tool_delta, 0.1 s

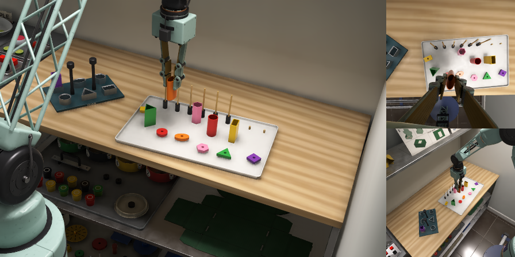R -8 922 1586, 2 100 -1, 85 -2 -52, 26. Base. Camera 1987, 4 57 82, 100 -7 0

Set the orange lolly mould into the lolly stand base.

R504444490502500508476 B500500500
